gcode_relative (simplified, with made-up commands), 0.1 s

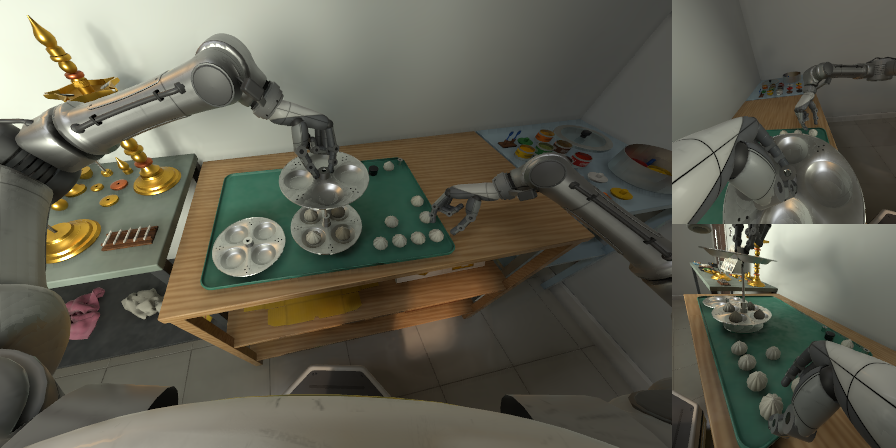R 527 -289 56, -30 27 -91, 67 74 0, 27, tips 14 21 134, 17 80 135, 6 47 80, -11 43 71. L 526 37 237, -34 -23 -91, -56 83 0, 9, tips 16 -33 134, 17 -67 135, 7 -49 68, -11 -47 60. Camera 132 0 535, 63 1 -77, 2 -100 0

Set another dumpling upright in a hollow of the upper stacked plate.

T1 G91 G1 X-0.9 Y1.9 Z-3.1
T2 G91 G1 X0.1 Y-0.1 Z-4.1 A0.0 B0.0 C0.0 S0.0
